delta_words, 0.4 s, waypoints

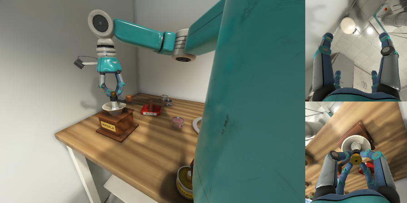R -156 119 386, 0 100 0, 33 0 94, 31, tips 0 -23 123, 22 0 123, 0 22 123, -22 0 123. L -461 -34 -380, 0 100 0, 51 0 86, 126, tips 0 73 123, 73 0 123, 0 -73 123, -73 0 123. Base. Head -59 22. Camera 1156, 0 38 92, 100 0 0

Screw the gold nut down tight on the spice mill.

R right 0 ccw 50 open 2t500499500i501500500m500501500r499500500 L right 0 tipaway 0 B500500500 E501500
